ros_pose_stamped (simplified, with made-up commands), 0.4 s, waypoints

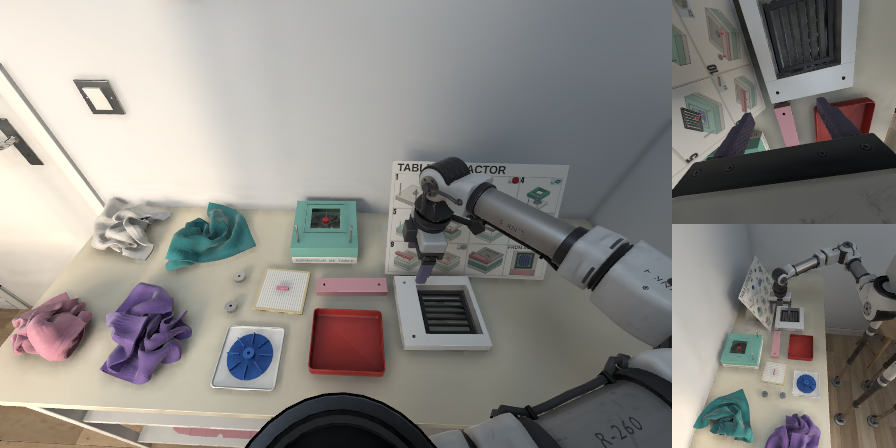R 665 -163 144, 0 1 -100, -100 -3 0, 87. Base. Head 2 46. Camera 251 3 679, 70 3 -72, 4 -100 0
pose: {position: {x: 0.6654, y: -0.1625, z: 0.1441}, orientation: {x: -0.718, y: 0.696, z: 0.004, w: 0.005}}
gripper: {position: 0.0872}
base: {forward: 0.0000, left: 0.0000, turn_left: 0.000}
head: {pan: 0.037, tilt: 0.798}

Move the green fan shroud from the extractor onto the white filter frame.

pose: {position: {x: 0.7263, y: -0.0586, z: 0.1721}, orientation: {x: -0.718, y: 0.696, z: 0.003, w: 0.002}}
gripper: {position: 0.0877}
head: {pan: 0.036, tilt: 0.797}
